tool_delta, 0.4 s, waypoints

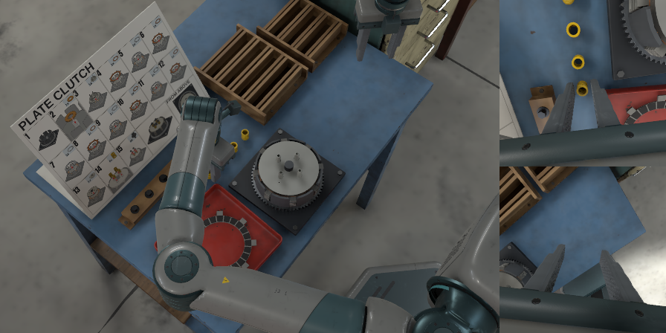R 288 1162 861, 0 100 0, 99 0 11, 60. L -91 1337 646, 1 100 0, 78 -1 -63, 28. Camera 2140, 0 90 44, 100 0 0

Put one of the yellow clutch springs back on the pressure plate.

R500500500500500500500 L500500500500500500485
